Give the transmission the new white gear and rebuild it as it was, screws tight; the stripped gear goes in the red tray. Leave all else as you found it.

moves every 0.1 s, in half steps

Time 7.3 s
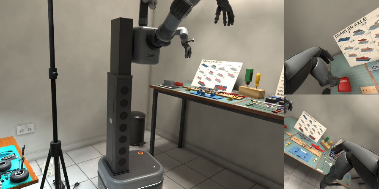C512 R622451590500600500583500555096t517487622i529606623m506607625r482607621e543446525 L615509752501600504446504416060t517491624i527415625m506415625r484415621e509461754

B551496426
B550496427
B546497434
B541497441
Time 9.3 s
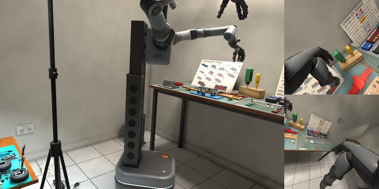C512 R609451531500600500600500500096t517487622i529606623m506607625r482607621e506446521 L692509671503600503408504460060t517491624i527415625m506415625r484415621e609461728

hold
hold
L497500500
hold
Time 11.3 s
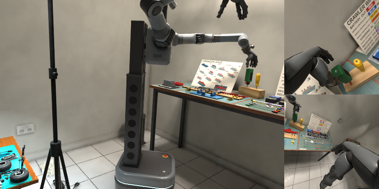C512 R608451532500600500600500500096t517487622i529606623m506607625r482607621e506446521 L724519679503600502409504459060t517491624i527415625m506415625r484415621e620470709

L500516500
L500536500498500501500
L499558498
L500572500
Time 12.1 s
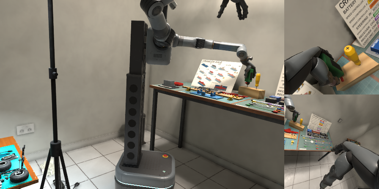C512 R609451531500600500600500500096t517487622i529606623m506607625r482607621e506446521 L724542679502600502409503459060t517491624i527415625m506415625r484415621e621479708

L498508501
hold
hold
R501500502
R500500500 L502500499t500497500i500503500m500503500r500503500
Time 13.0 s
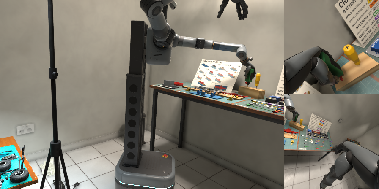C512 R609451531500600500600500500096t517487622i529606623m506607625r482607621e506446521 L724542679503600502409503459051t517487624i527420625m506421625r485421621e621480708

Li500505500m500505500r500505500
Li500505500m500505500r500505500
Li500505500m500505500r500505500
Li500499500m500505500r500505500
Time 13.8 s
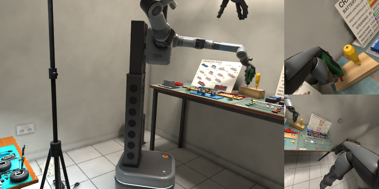C512 R609451531500600500600500500096t517487622i529606623m506607625r482607621e506446521 L724542679503600502409503459037t517482623i526428624m506428624r486432621e621480708

Lt503467490m500512496
Lt504464488i498525492m500517495r500505500
hold
hold
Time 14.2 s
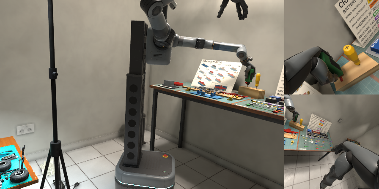C512 R609451531500600500600500500096t517487622i529606623m506607625r482607621e506446521 L724542679503600501409503459036t516481623i526429624m506429625r486436621e621480708

hold
hold
L498498501
L497498502
hold
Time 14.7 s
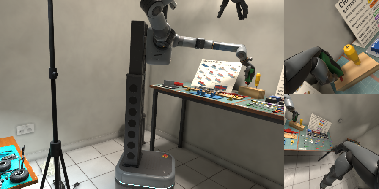C512 R609451531500600500600500500096t517487622i529606623m506607625r482607621e506446521 L724542679503600501409503459036t516481623i526429624m506429625r486437621e621480708

hold
hold
Lt506464488r499490500
L498498501r499488501
Lr499488501
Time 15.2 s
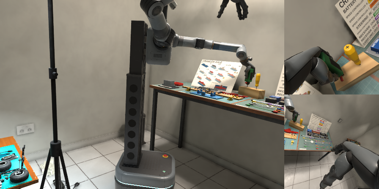C512 R609451531500600500600500500096t517487622i529606623m506607625r482607621e506446521 L724542679503600501409503459036t517481623i526429624m506429625r485429621e621480708

Lr499487500
Lt504464488r499488499
Lr499491499
hold
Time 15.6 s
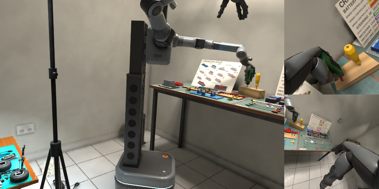C512 R609451531500600500600500500096t517487622i529606623m506607625r482607621e506446521 L724542679503600502409503459036t517481623i526429624m506429625r484414621e621480708

hold
hold
R509512518504500499500 L499484498
R523526538509502498500 L499466498
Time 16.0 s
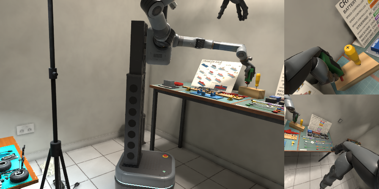C512 R610452534500600502600500500096t517487622i529606623m506607625r482607621e506446521 L724541679503600502409503459036t517481623i526429624m506429625r484413621e621479708

R535538557513502497500 L500444500
R541546570517502496500 L500430500
R547552578522502495500 L498426501
R547552578523504494500 L496430498500504500500
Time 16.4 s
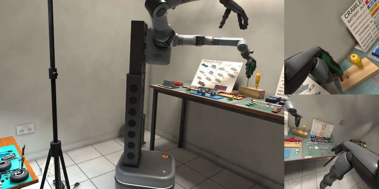C512 R619461547503599513600498499096t517487622i529606623m506607625r482607621e512447518 L724529679503600502409503459036t517481623i526429624m506429625r484413621e620474710

R547552578525504493500 L486444488501514502500
R547552578525504493500 L471456480501526502500
R547550578525504493500 L456470471498532501500
R547550578527504492500 L450478466498532501500
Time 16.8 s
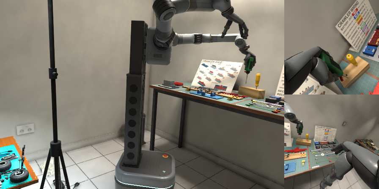C512 R631473566508594532600493494096t517487622i529606623m506607625r482607621e521450514 L717519675502600501403503477036t517481623i526429624m506429625r484413621e618470717

R548550579528504493500 L443482461500532503500
R550552578528504493500 L437484456500534503500
R548552577529504492500 L434488453500534503500
R548552577531504491500 L432490450500532503500
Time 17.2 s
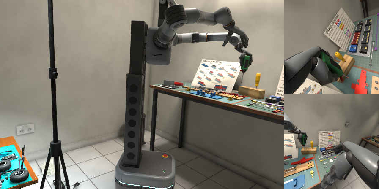C512 R642484584513585550599490490096t517487622i529606623m506607625r482607621e535459510 L704517665501600501400501502036t517481623i526429624m506429625r484413621e613468725

R547552578532504492500 L428488448500532503500
R547552578532504492500e575574501 L423488446500532503500
R548552577532506492500e575588507 L421488446498530501500
R548554577534506491500e573606518 L423488446497528502500
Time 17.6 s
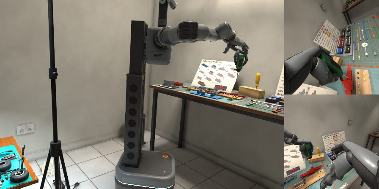C512 R653495601519571568598488485096t517487622i529606623m506607625r482607621e551475510 L687515654501600501403501524036t517481623i526429624m506429625r484413621e609467730

R548556577535506490500e568620530 L437488456500522503500
R547558575535506490500e559634545 L453490466500514503500
R549560574537506491500e546648561 L475492482
R549562574538506493500
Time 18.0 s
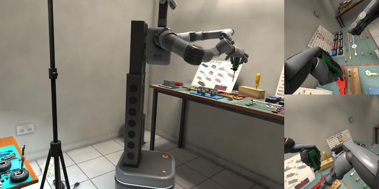C512 R663507618525550583597487478096t517487622i529606623m506607625r482607621e563502519 L679513648500600500406500533036t517481623i526429624m506429625r484413621e608466732

R547566572539506492500
R544568567541508490500
R531566552537508491500 L498498501500502500500
R519556533531506493500
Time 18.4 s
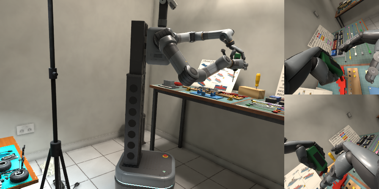C512 R671520631531524592595488471096t517487622i529606623m506607625r482607621e564532541 L679514648500600500406500534036t517481623i526429624m506429625r484413621e608466732

R508534514519504495500
hold
hold
R500500500
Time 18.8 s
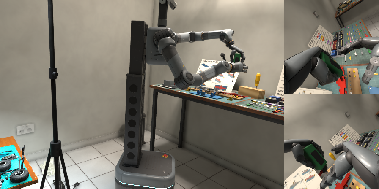C512 R672522632532518593594488470096t517487622i529606623m506607625r482607621e560539549 L679514648500600500406500534036t517481623i526429624m506429625r484413621e608466732

B499500501
B497500507
B494500519
B489500532
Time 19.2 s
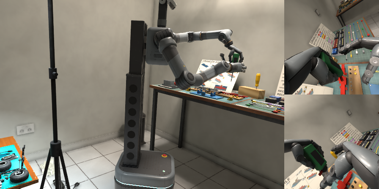C512 R672523636530518594595488472096t517487622i529606623m506607625r482607621e561539550 L678514652499600501405499531036t517481623i526429624m506429625r484413621e605466734

R497496505 L495494507 B484499543
R495496507 B481499551
L494494505499498498500 B478499557
B476499562
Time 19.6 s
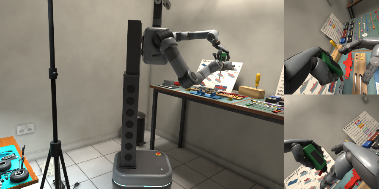C512 R659522667511518598599488491096t517487622i529606623m506607625r482607621e568539559 L662514684500600500401500511036t517481623i526429624m506429625r484413621e579466748

B475499567
R497498500 B475499569
B475499570
B476499567
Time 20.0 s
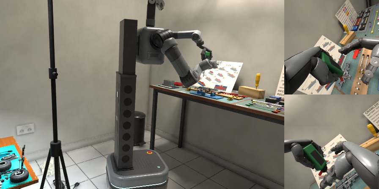C512 R641522694492518598599488510096t517487622i529606623m506607625r482607621e573539572 L641513711500600500400500492036t517481623i526429624m506429625r484413621e542466759

B478499562
B481499554
L502498496 B485500545
B488500535
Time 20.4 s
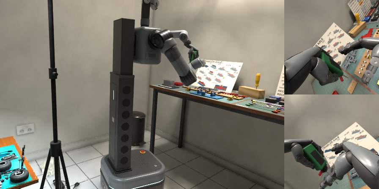C512 R621522715475518595596488527096t517487622i529606623m506607625r482607621e575539583 L617513731500600500403500475036t517481623i526429624m506429625r484413621e512466761

R503502498 B492500524
L503498498501500502500 B497500513
R503500495 L505498496 B500500512
R505500496 B501500526
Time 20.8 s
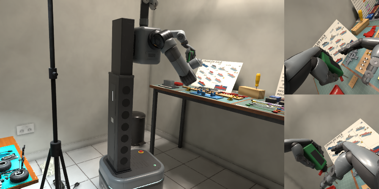C512 R615522719471518594594488532096t517487622i529606623m506607625r482607621e575539585 L611513736500600500405500470036t517481623i526429624m506429625r484413621e505466761

R501500502 L500500503 B501500547
L492496506 B500500561
R491498507 B500500564
B500500556
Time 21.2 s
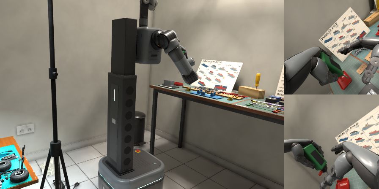C512 R598522741455519587587488548096t517487622i529606623m506607625r482607621e581539599 L591514756500600500411500454036t517481623i526429624m506429625r484413621e485466762

B500500541
B500500521
R505500493
R503498495 L505498496
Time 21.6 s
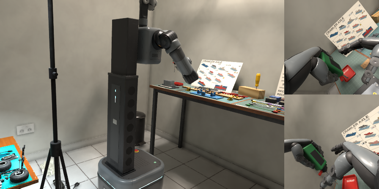C512 R592522746450518585584488553096t517487622i529606623m506607625r482607621e584539607 L584513761500600500414500449036t517481623i526429624m506429625r484413621e475466761

hold
hold
L497496500
hold
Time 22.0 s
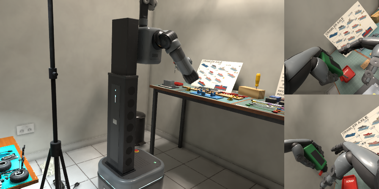C512 R593522746450518585585488552096t517487622i529606623m506607625r482607621e584539606 L585514761499600500414500449036t517481623i526429624m506429625r484413621e476466761

hold
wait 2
Rm500492500r500498500
Rm500470495r502475501
Ri500499500m500448475r505446485
